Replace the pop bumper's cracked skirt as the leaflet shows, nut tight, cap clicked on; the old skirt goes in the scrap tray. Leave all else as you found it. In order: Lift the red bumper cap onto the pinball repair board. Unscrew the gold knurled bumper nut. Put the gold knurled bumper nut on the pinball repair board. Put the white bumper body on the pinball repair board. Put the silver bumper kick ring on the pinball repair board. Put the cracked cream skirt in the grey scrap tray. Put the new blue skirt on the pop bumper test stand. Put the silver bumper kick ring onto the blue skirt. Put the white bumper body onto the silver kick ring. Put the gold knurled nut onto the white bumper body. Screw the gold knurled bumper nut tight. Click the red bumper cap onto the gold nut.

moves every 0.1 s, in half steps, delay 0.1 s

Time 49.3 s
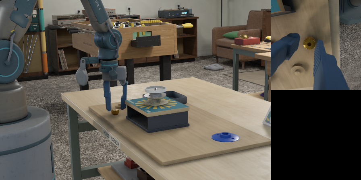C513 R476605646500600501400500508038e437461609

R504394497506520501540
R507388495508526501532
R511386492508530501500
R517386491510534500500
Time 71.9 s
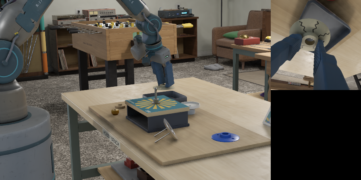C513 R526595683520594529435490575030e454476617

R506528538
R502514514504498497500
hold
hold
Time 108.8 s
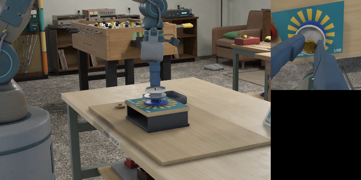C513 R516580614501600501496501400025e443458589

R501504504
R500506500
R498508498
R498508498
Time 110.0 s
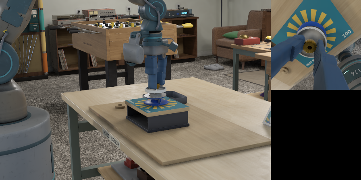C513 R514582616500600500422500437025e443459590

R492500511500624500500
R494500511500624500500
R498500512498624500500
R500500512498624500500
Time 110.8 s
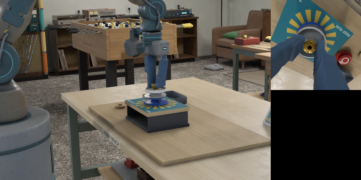C513 R514582620500600501455499589025e444459592

R511500502498624498500
R510500498498624498500
R510500496498624498500
R509500494498622498500
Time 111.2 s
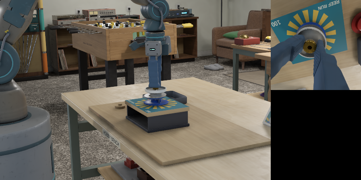C513 R517582621500600501541499591025e446460592

R507500491496622501500
R504500489496624501500
R502500488496624501500
R500500486496624501500
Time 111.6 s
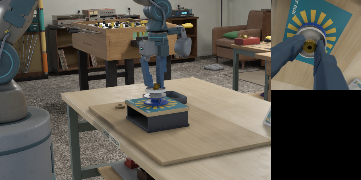C513 R519582619500600501597499526025e447461592

R498500486496624501500
R494500487498622500500
R492500489498608502500
R492500491498588502500
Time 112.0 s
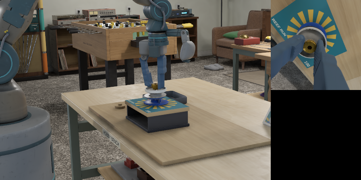C513 R519583616501600501588500452025e447460591

R493500495498552502500
R496500499498520502510
R498500498
R500500498
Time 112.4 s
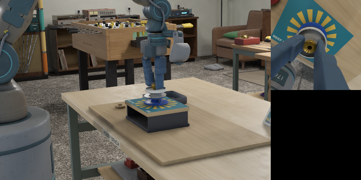C513 R518583616500600500568500427026e446460590

R500498498
hold
hold
hold
hold
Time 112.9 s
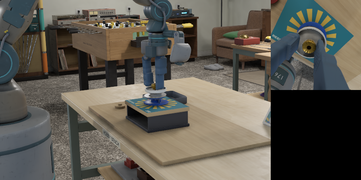C513 R518583615499600500568500427035e447460590

hold
R502496502500466500500
R507492505500430500500
R508490509502400500500
R504492513502386500500
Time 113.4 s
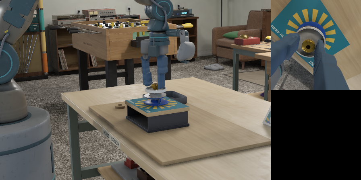C513 R520582616500600500592500462035e447461591

R499494516502378500500
R495496517502376500500
R492498515502376500500
R490498514500376500500
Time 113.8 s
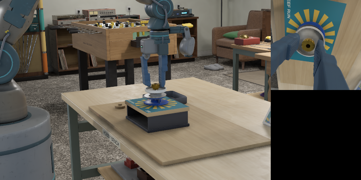C513 R520581619500600500593500537035e447461592

R485498510500376500500
R483498507502378502500
R480496503502378502500
R482496501502376500500
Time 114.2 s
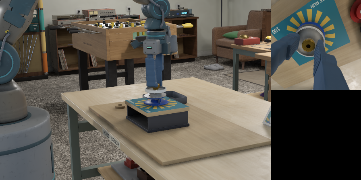C513 R516581621500600500520500598035e445460593

R482498499502376500500
R483500495500376502500
R484498490500376502500
R486496486500376500500
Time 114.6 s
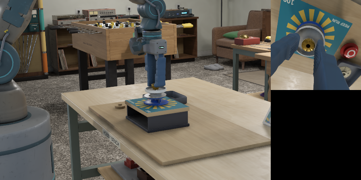C513 R513582621500600500436500577035e443459592

R489496482502378500500
R493498483500378502500
R497500482500376502500
R499498484500376500500
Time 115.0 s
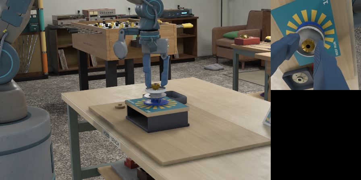C513 R512581617500600500400500499035e442458590

R503496481500376500500
R508498485500376500500
R512500488500376500500
R513504492500380500500
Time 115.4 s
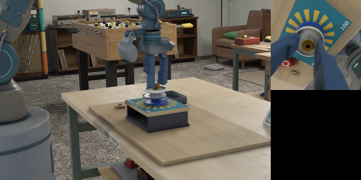C513 R513581615500600500430500429035e442458589

R512504498500392500500
R509504503500412500500
R505500503500448500500
R500498500500482500465
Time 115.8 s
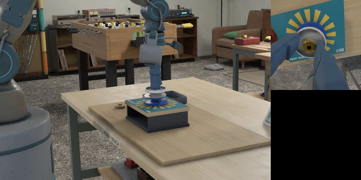C513 R516583614500600500494500400035e445459590

hold
hold
R498498500
hold
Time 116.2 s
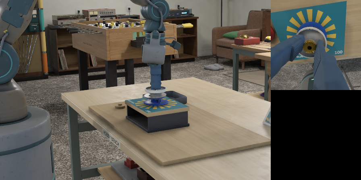C513 R516583614500600500497500400025e445459590

hold
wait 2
R494498499502532500500
R490498500502570498500
R488498502500600498500
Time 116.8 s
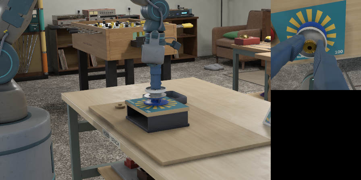C513 R516583615500600500489500401025e445459590

R487498504500614500500
R489498508500622500500
R489498510500622500500
R494498511500624500500
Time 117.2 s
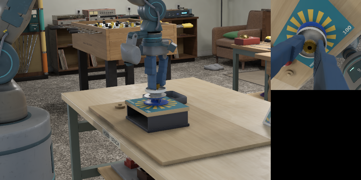C513 R513583616500600500415500447025e443459590

R496498511500624500500
R498498512500624500500
R502498512498624500500
R504498512498624500500
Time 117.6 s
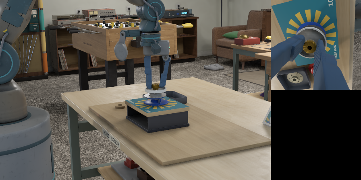C513 R513583618500600500405500532025e444459591

R508498509500622498500
R509498507500622498500
R511498504498624498500
R512498502498624498500
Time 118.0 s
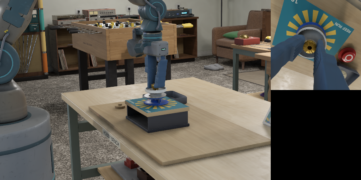C513 R514583621499600501465499594025e445460592

R512498498498624498500
R512498496498622498500
R511498492496622499500
R509498491496624499500
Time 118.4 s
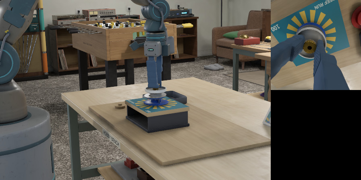C513 R517583621499600501541499591025e446461592

R508498489496624499500
R504498487496624501500
R502498486496622501500
R500498486496622501500
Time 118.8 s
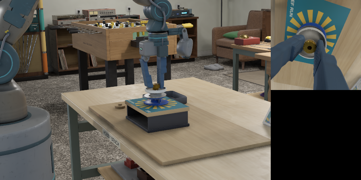C513 R519583619500600501597500526025e447461592

R496498487498622500500
R494498487498608500500
R494498491498588502500
R495498495498552502500
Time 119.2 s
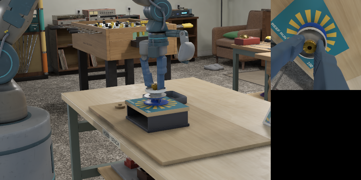C513 R519583616501600501579500439025e447460590

R497498496498520500510
hold
R501498496
hold
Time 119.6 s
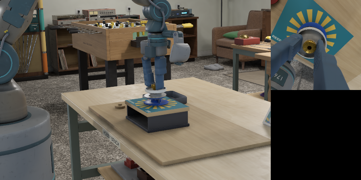C513 R518583615501600500568500427035e447460590

hold
hold
hold
hold
R500496502500466500500
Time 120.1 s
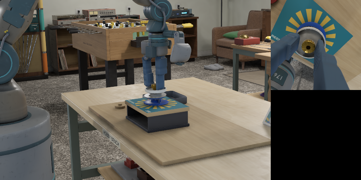C513 R519583615500600500568500427035e447460590

R503492506500430502500
R506490511500400502500
R507492515502386500500
R501494516502378500500
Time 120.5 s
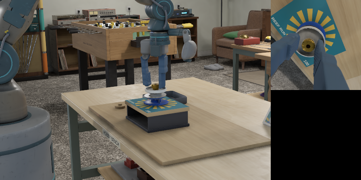C513 R520582617500600500598500482035e448461591

R494496515502376500500
R490498516502376500500
R488498514502378500500
R485498510500378500500
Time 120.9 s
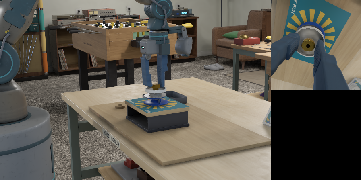C513 R519582620500600500576500565035e447461592

R483496509500376500500
R483496505502376502500
R482498501502376502500
R481500495500376502500
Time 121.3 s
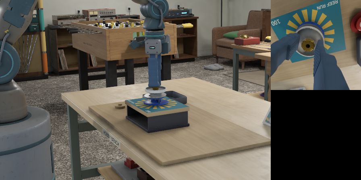C513 R516581622500600500508500600035e445460593

R481498493500376500500
R484496490502378500500
R486496486502378502500
R491498483500376502500
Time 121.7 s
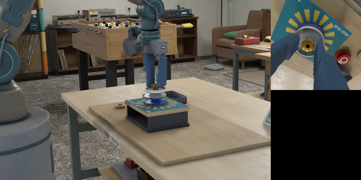C513 R512581620500600501421500561035e442458591

R493498483500376500500
R495498483500376500500
R499498482500376500500
R505498483500378500500
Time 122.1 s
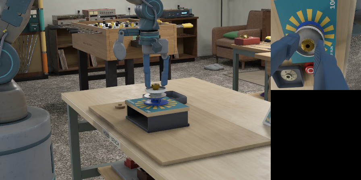C513 R512582616500600500403500476035e442458590

R508498485500378500500
R510500488500376500500
R513502492500378500500
R514504498500392500500
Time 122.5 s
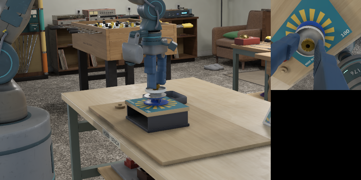C513 R514582614500600500447500415035e443458589

R511504502500412500500
R505502503500448500500
R500498502500480500465
hold
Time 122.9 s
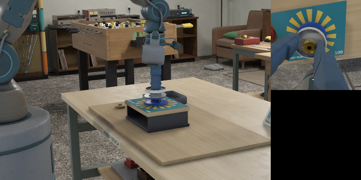C513 R516583614499600500497500400035e445459590

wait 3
R498498498
hold
hold
R494498499500534498500
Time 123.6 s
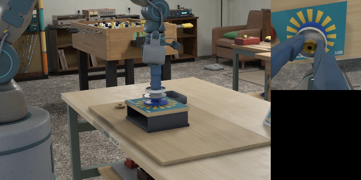C513 R516583615499600500497500400025e445460590

R490498502500570498500
R488498502500600498500
R487498506500614500500
R489498508500622500500
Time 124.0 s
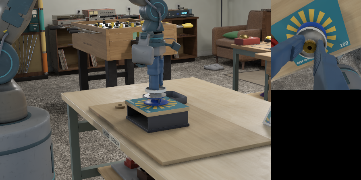C513 R515583615500600500456500410025e444459590

R489498510500624500500
R494498511500624498500
R496498513500624498500
R498498512500622500500
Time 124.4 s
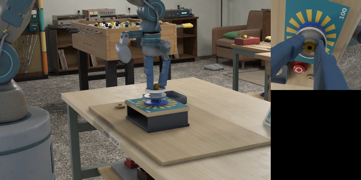C513 R513583617500600500401500488025e443459591

R502498512500622500500
R504498512500624498500
R508498509500624498500
R509498507498624500500
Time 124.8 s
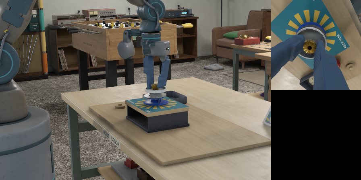C513 R513583620500600500428500570025e444459592

R511498504498624498500
R512498502498624498500
R512498500498622498500
R512498496498622498500
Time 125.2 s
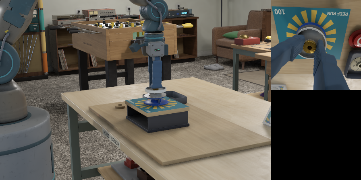C513 R516583621499600501509499600025e446460592

R511498494498622498500
R509498491496624499500
R508498489496624499500
R504498487496624501500
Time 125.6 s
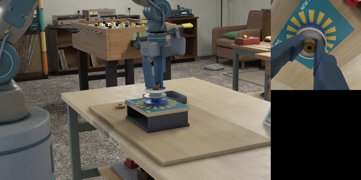C513 R518583620500600501583499556025e447461592

R502498486496624501500
R498498486496622501500
R496498487496620501500
R494498489498608500500
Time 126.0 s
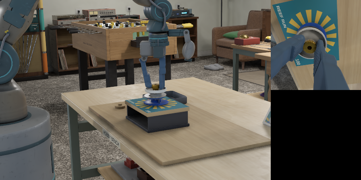C513 R519583617500600501596500471025e447461591

R492498491498588502500
R495498495498552502500
R497498496498520502510
hold
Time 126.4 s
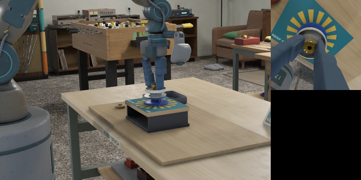C513 R518583616500600501569500428025e447460590

R499498496
hold
R500498498500500500500
hold
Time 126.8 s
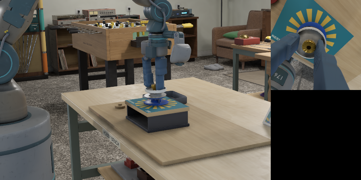C513 R518583615500600500568500427035e447461590

hold
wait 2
R500494502500466500500
R505492505500430500500
R506492511502400500500
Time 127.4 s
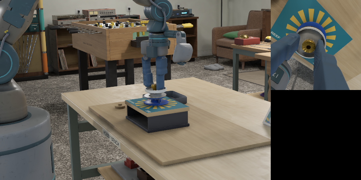C513 R519583616500600500583500445035e447461591

R506492513502386500500
R501494516502378500500
R497496517500376500500
R490498516500376500500
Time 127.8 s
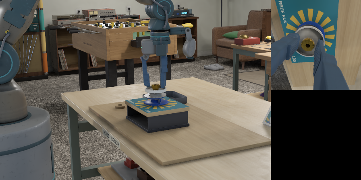C513 R520582618500600500599500515035e448461591

R488498514502376500500
R485498510502378502500
R483496509502378502500
R483496505502376500500
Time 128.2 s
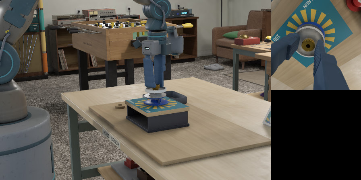C513 R517582621500600500541500591035e446461593

R482498501502376500500
R481498497500376500500
R481498493500376502500
R484498488500376502500
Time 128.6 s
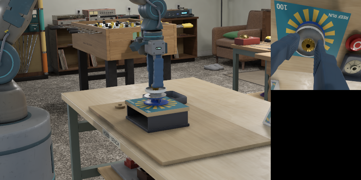C513 R514582621500600500454500589035e444459592

R486498486500378502500
R489498484502378500500
R493496483502376500500
R497498482500376500500
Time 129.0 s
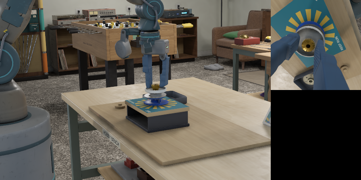C513 R512582619500600501405500532035e442458591

R501498484500376500500
R503498483500376500500
R507498483500378500500
R510500488500378500500
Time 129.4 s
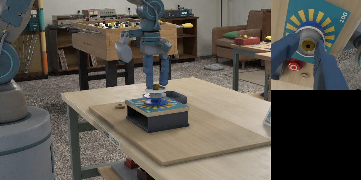C513 R513582615500600500422500437035e443458589

R513502494500378500500
R512504498500392500500
R510504500500412500500
R507500503500448500500
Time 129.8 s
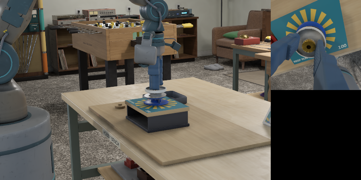C513 R516583614499600500488500401035e445459590

R500498502500480500465
hold
hold
hold
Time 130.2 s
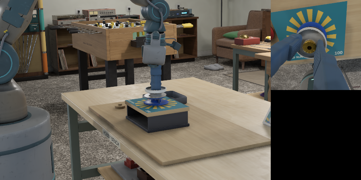C513 R516583614499600500497500400025e446460590

hold
hold
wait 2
R494498499500534498500
R490498502500570498500
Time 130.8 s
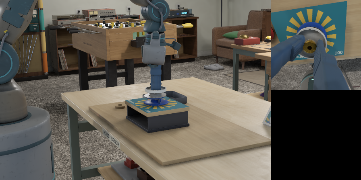C513 R516583615499600500495500400025e445459590

R488498502500600498500
R487500506500614500500
R489500508500622500500
R489500510500622500500
